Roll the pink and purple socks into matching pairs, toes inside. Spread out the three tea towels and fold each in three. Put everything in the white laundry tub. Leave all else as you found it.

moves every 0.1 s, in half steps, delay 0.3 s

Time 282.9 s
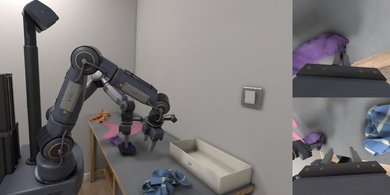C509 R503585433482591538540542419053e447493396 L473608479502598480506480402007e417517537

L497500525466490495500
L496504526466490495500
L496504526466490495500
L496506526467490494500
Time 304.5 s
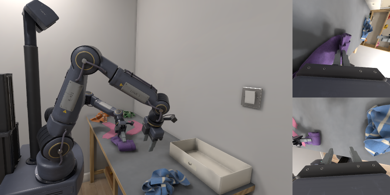C509 R503585433482591537540542419053e447493396 L468612499530556423520417448005e383554575

L505510486509500501500
L504506491
L500502497502500501500
hold
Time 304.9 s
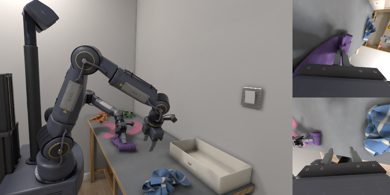C509 R503585433482591537540542419053e447493396 L469614497529561426522420444005e387550573

L498498499
hold
hold
L500490493500500500540
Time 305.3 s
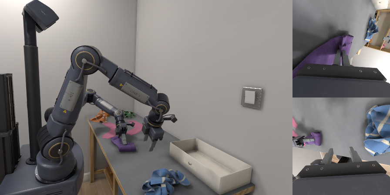C509 R503585433482591537540542419053e447493396 L470615496529562427523421442005e388550573

L504482488500500500540
L505482486500500500540
L505484486500500500540
L501486488500500500533
L501488491
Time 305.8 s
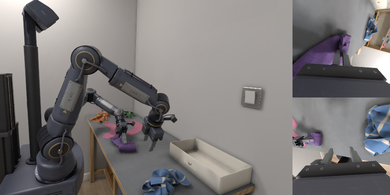C509 R503585433482591537540542419053e447493396 L470612494529562427523422442022e389548572

L501492496
hold
L498498499
hold
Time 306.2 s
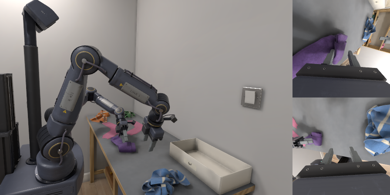C509 R503585433482591537540542419053e447493396 L471610492528562427523422442045e390546571

hold
hold
hold
hold
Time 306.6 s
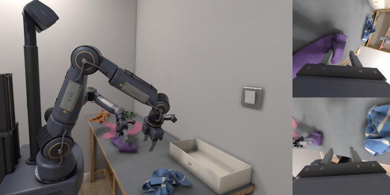C509 R503585433482591537540542419053e447493396 L471610492529562427523422442055e390546571

hold
L493494510
L489488522
L485478534
L484472540e461494506
L487472528508500503500e475474497
L493474513518500506500
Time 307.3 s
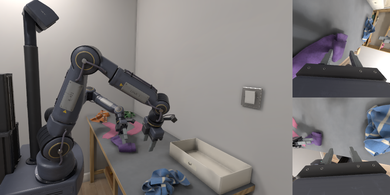C509 R503585433482591537540542419053e447493396 L469607497529562427523422442055e386545572

L498472499525500510500
L499472494529500511500
L501474491531500512500
L503478490531500512500
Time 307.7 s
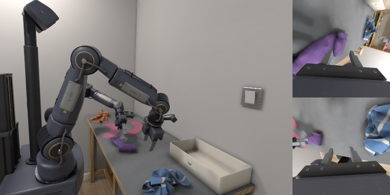C509 R503585433482591537540542419053e447493396 L468601501526571434526429434055e384535568

L503484490529500511500
L503490490529500511500
L503494490532500511500
L503500490530502509500
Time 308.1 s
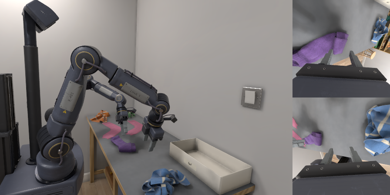C509 R503585433482591537540542419053e447493396 L468597499519586452532449420055e390520557

L502502487529504511500e543484462
L503502485529502511500e547490462
L505502484530502509500
L505502484530502509500
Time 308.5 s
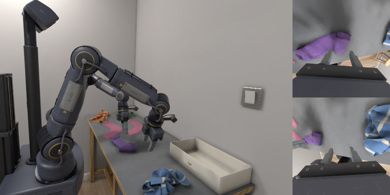C509 R503585433482591537540542419053e447493396 L469597496511596473534471410055e399513547

L506502482529502511500
L505504479531504512500
L504504481527504510500
L506504482524502508500
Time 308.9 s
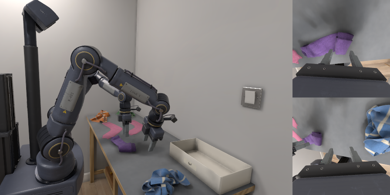C509 R503585433482591537540542419053e447493396 L471598493502600495534495406055e409511537

L503502485518502506500
L503502490514502505500
hold
L498500499
